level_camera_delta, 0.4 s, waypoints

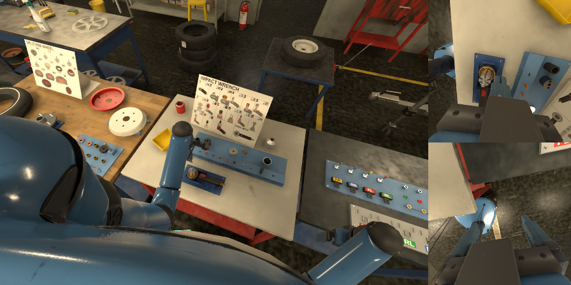R 446 748 53, 0 100 0, 94 0 -34, 94. L -116 768 417, 0 100 1, 35 -1 94, 2. Base. Camera 1733, 1 83 55, 100 -1 0

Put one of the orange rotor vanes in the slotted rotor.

R500500500500500500500 L488495467499500500498 B500500500
